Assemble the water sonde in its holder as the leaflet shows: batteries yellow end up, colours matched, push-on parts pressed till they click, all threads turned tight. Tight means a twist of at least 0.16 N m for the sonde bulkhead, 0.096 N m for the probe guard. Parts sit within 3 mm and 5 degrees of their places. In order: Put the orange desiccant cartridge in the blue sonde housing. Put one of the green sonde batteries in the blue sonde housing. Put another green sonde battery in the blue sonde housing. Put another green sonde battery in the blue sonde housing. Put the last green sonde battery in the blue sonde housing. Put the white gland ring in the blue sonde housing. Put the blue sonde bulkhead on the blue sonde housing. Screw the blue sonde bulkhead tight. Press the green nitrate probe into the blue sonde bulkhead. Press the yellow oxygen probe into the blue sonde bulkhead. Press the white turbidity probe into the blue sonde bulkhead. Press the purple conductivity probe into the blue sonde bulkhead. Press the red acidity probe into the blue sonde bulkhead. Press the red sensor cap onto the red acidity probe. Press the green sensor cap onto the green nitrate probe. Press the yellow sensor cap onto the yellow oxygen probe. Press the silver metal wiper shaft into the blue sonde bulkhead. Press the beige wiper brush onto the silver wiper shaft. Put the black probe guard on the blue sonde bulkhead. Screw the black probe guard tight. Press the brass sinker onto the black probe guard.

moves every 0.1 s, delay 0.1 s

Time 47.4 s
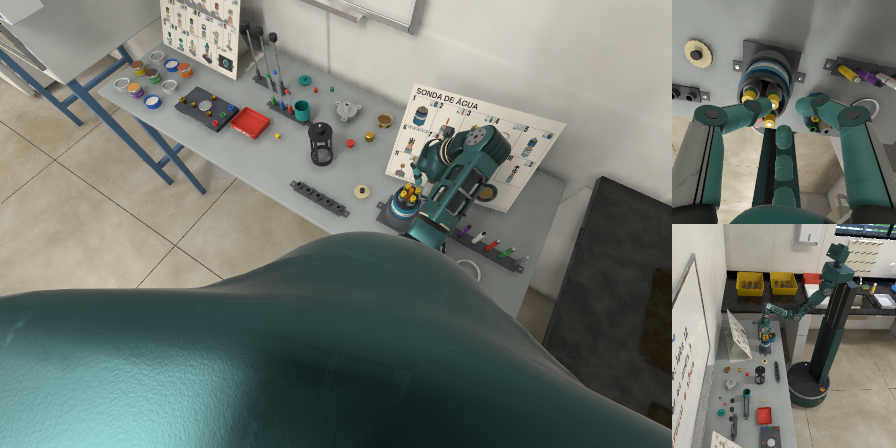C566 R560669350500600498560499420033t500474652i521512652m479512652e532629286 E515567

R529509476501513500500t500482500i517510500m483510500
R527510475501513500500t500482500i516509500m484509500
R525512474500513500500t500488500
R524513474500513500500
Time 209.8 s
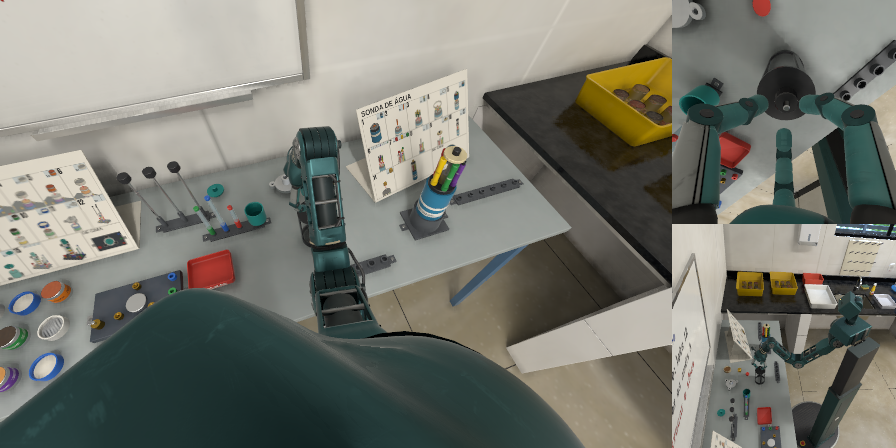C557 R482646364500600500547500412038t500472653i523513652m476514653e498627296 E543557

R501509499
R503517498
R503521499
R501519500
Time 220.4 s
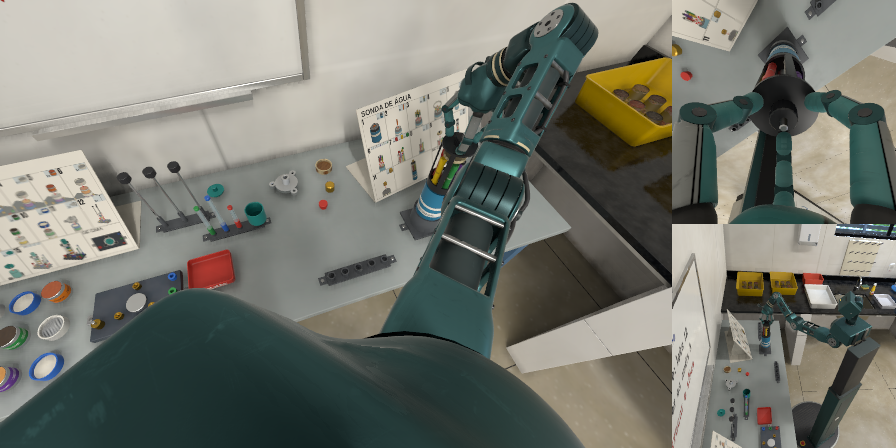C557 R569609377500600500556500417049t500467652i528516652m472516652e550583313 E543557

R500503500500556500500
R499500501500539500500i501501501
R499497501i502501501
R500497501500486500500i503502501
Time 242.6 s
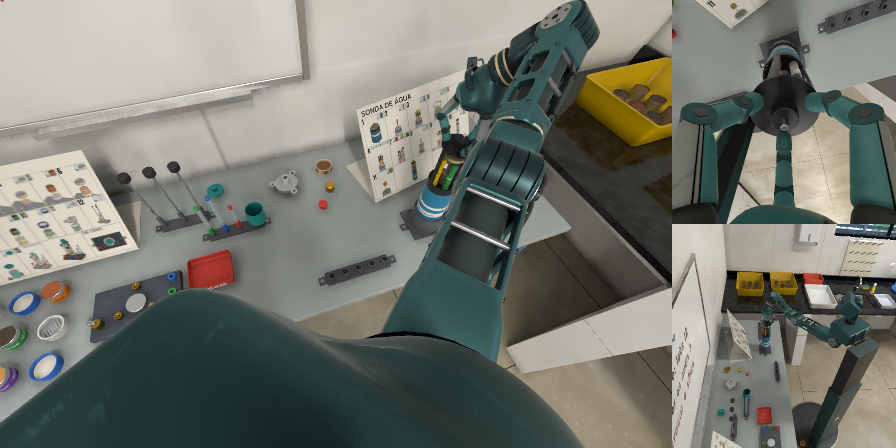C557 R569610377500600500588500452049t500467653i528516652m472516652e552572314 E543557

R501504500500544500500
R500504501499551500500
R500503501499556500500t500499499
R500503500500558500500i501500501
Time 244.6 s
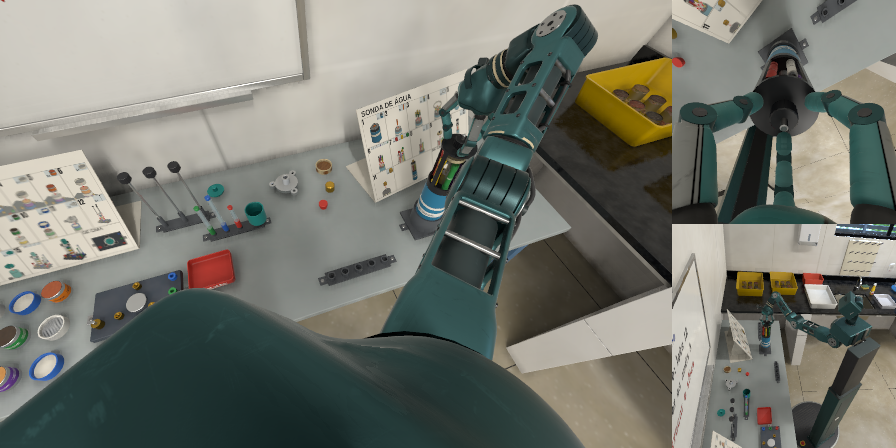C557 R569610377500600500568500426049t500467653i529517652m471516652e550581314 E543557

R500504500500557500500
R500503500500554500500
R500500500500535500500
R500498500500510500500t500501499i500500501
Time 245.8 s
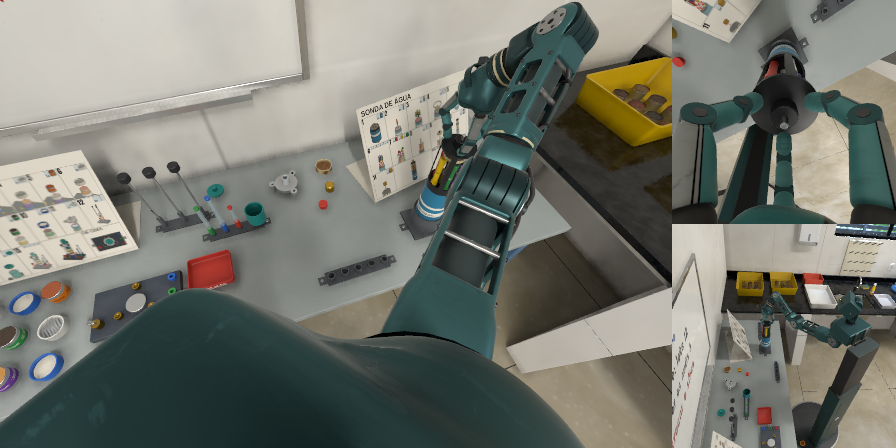C557 R569609377500600500579500438049t500467653i528516653m471517652e551576314 E543557

R500505499500501500500
R501504500500523500500
R501504500500539500500i501500500
R501504500500549500500t500500499
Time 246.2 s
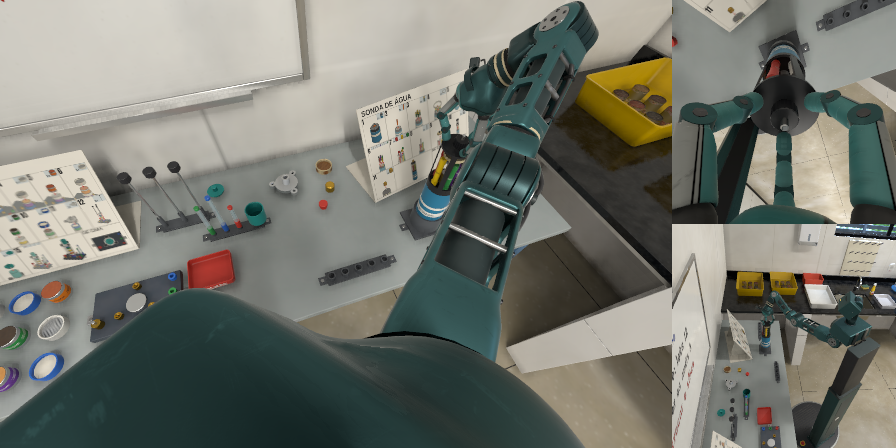C557 R569610377500600500581500441049t500467653i528516653m471517652e551576314 E543557

R500504500500555500500i502501500
R500504500500558500500t500501499
R499503500500556500500i503502500
R500503501500539500500
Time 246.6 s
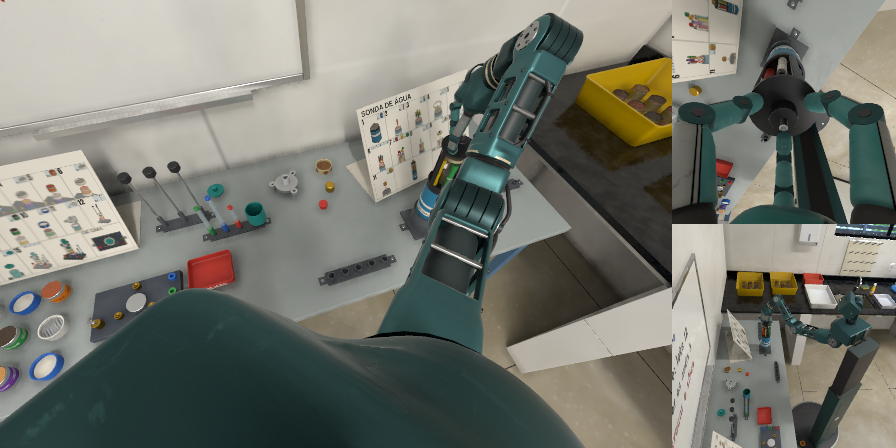C557 R569610377500600500518500402049t500467652i528516652m472516652e546590313 E543557

R500503501501517500500t500500501i500500501
hold
Ri499499502
Ri499499502
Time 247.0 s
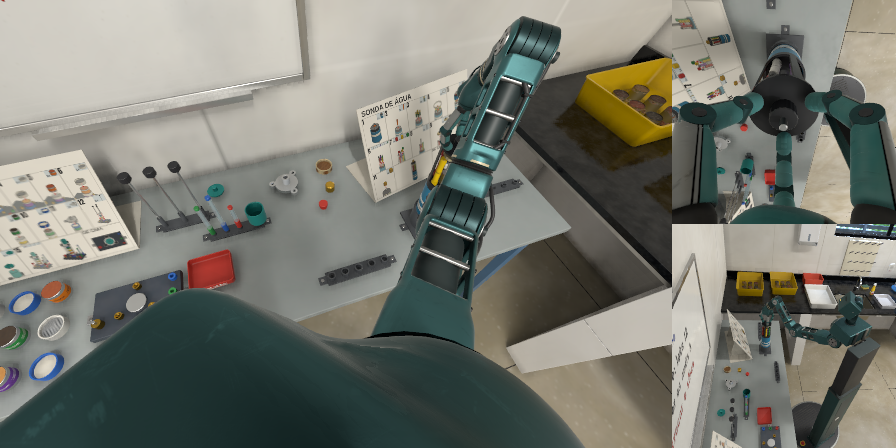C557 R569610377500600500484500401049t500467652i529516652m472516652e543593313 E543557

R500501501
R499498501500499500500i501500501
R499498501500482500500i502501500
R500499501500462500500i502501499
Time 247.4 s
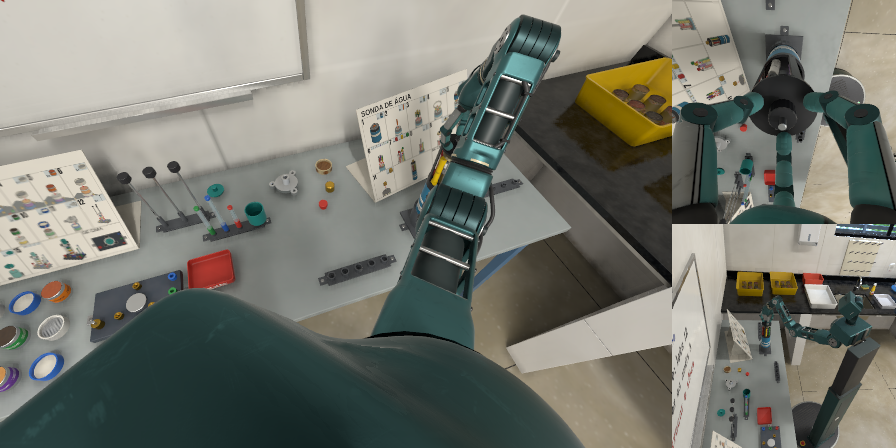C557 R569609377500600500485500401048t500467653i528516654m472516652e543593313 E543557

R501502500500466500500i501501499
R501504499501486501500i500500499
R500505499500516501500
R500504500500539500500
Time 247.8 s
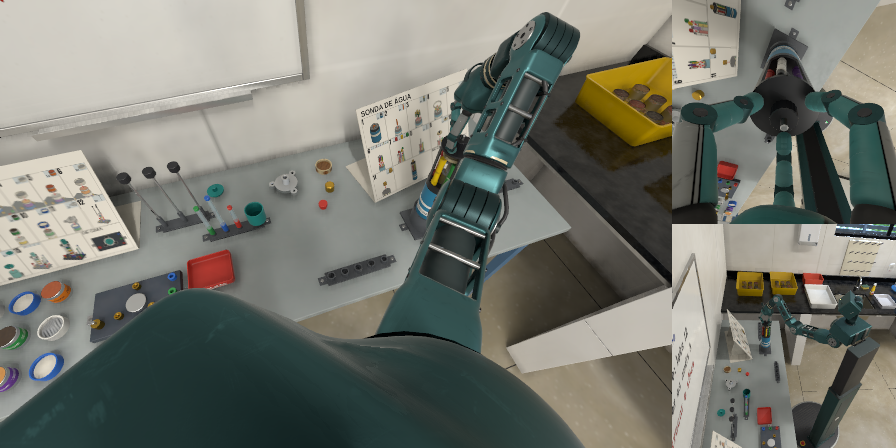C557 R569610377500600500524500403049t500467653i529517652m472516652e546590313 E543557

R499504501500535500500
R499503501500517500500t500499499
R500503501i500500501
hold
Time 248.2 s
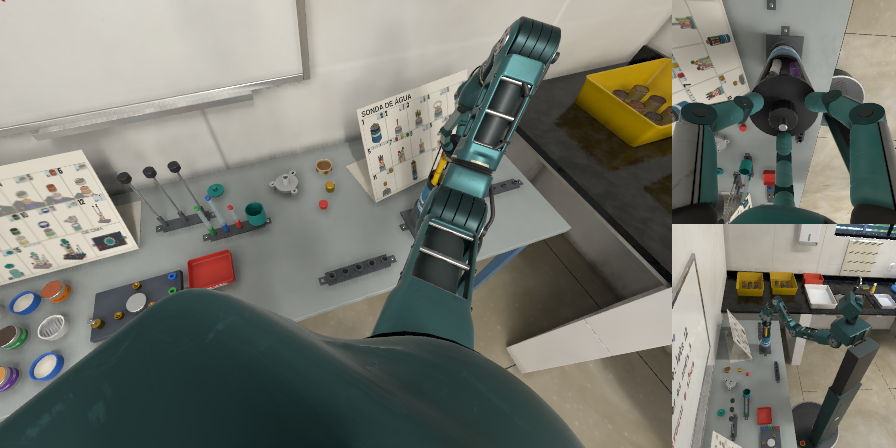C557 R569610377500600500485500401049t500467652i529517652m472516652e543593313 E543557

Rt500501500i499500500m501500500
R500501501t500503501i496498500m504498500
R500498501500499501500
R500498501500484501500t500504500
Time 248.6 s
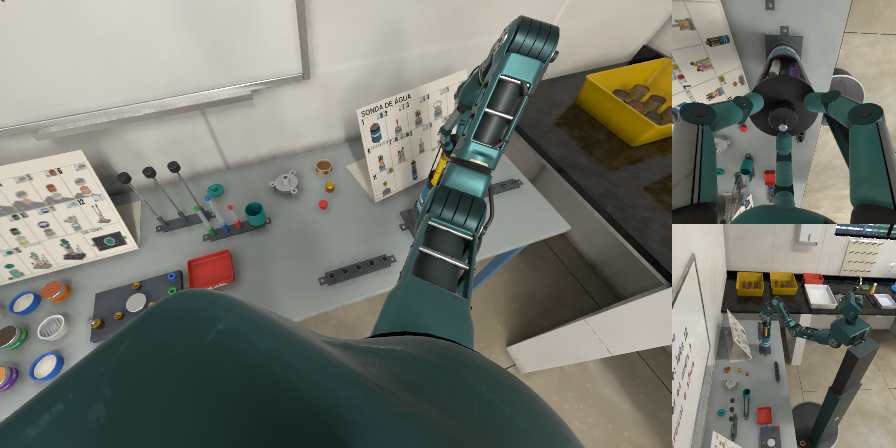C557 R569610377500600500484500401046t500468652i527516652m473515652e543593313 E543557

R500498500500464500500t500503499i496498499m504498499
R500499499500451500500t500509497i490494496m510494496
R501499499500448500500t500501500i499499500m501500500
R501500500500448500500t500504499i495497498m505497498
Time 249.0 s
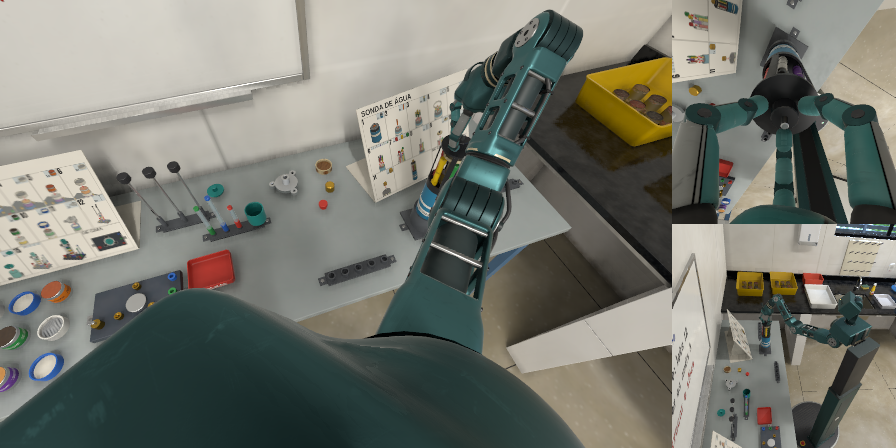C557 R569609377500600499537499407031t500475651i520512650m480511650e547588313 E543557

R500500501501450501500t500496502i505503503m495503503
R500499501501466501500i504502502
R500499500501486501500t500497501m495503502
R500500499500497500500i502501500
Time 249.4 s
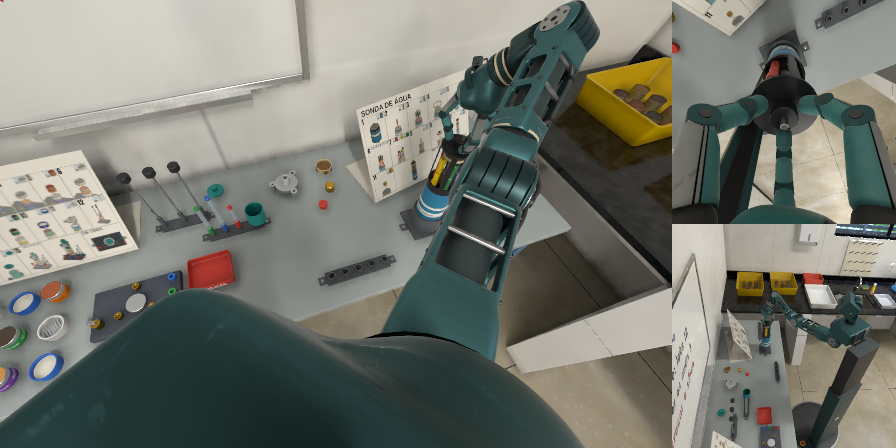C557 R569609377500600500583500444038t500472652i523513653m477513652e551575314 E543557

hold
Rt500501500i498499500m502499500
R500500501500501500500t500505500i496497500m504497500
R500500500500502500500
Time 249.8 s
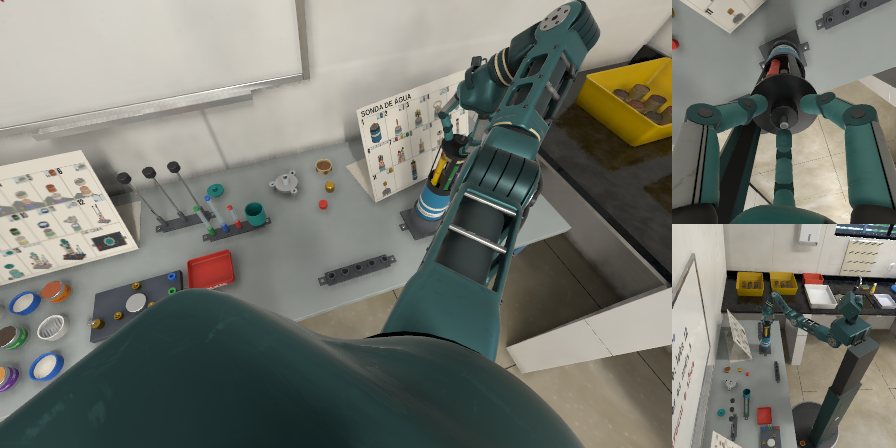C557 R569609377500600500583500444038t500472652i524514653m476514653e551574314 E543557

R500500500500503500500t500505500i495497500m505497500
R500500500500503500500t500505500i495497500m505497500
R500500500500503500500t500504500
R500500500500504500500t500501500i499499499m501499499
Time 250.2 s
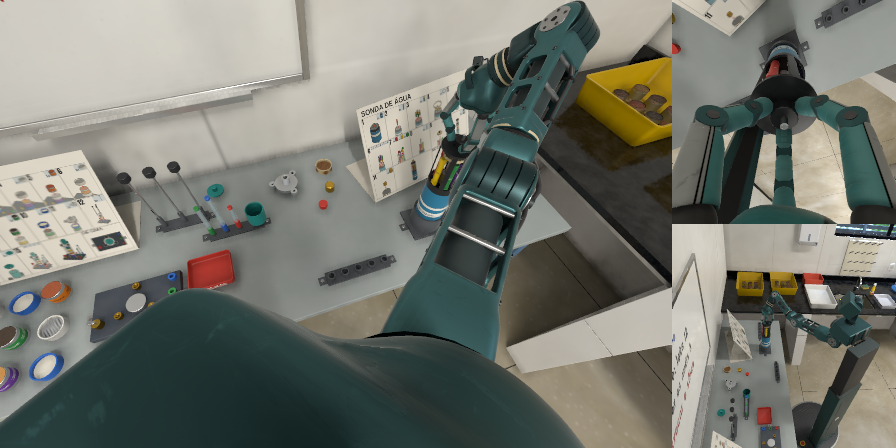C557 R569609377500600500581500441027t500478653i519511653m481511653e551575314 E543557

R500500500500514500500t500505498i492495496m508496496
R500501500500526500500t500511495i485491492m515492492
R500500500500534500500t500515493i480488489m520488489
R500500500500536500500
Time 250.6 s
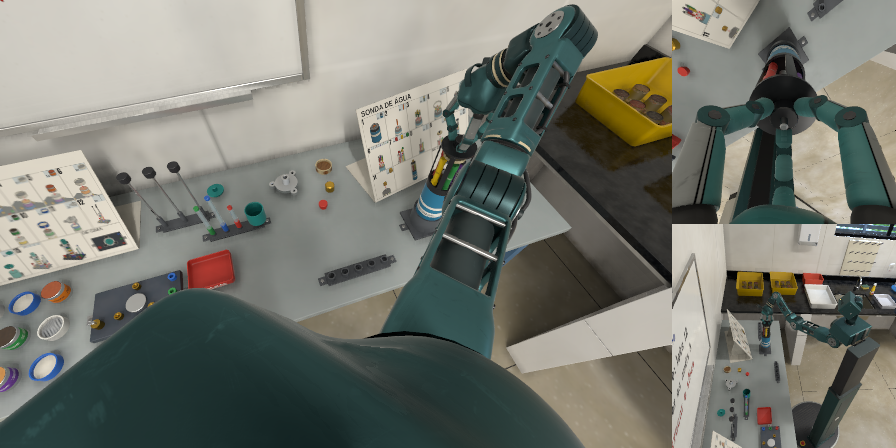C557 R569609377500600500562500422025t500479652i518510652m482510652e550581313 E543557

R500499500500536500500
R500499500500536500500
R499499500500536500500
R499499500500535499500i482490490
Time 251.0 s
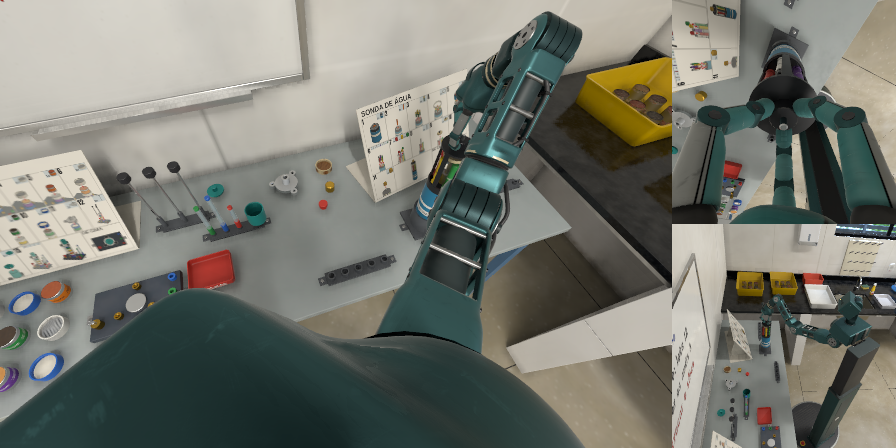C557 R569609377500600500515500401023t500480652i517510652m482510652e547589312 E543557

R499499500500525499500
hold
R499500501500503500500
R500500501
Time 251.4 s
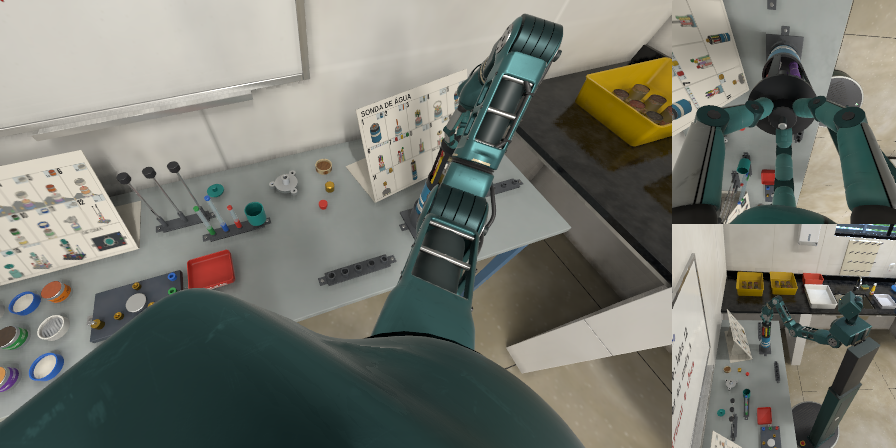C557 R569609377500600500487500401024t500478652i517510652m483510652e543593313 E543557

Rt500513494i485491492m515491492
R500500501500500500500t500506498i494496497m506496497
R499500501500499500500t500499500i501500500m499500500
R499500501500498500500t500499500
R500499501499498500500t500498500i501501500m499501500
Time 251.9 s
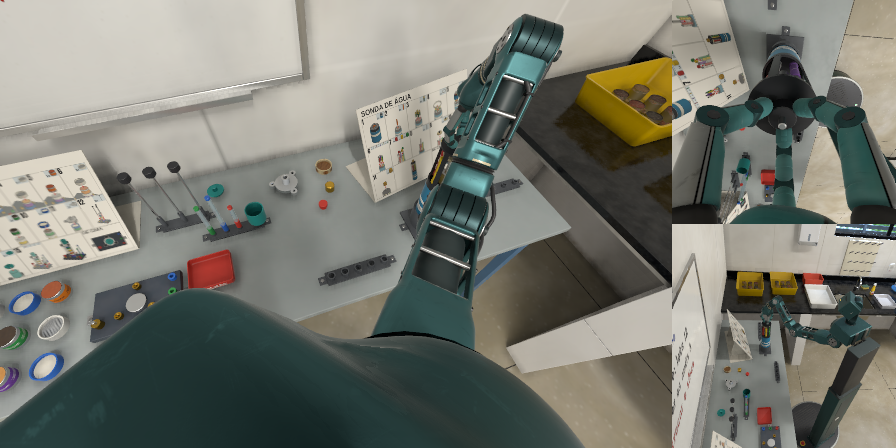C557 R569609377500600501488501401026t500478653i518510652m482511652e543593313 E543557

R500492500t500498500i501501500m499501500
R499483500500499500500t500496500i504502500m496502500
R495481500t500496500i506503500m495503500
R489486499500497500500m496502500
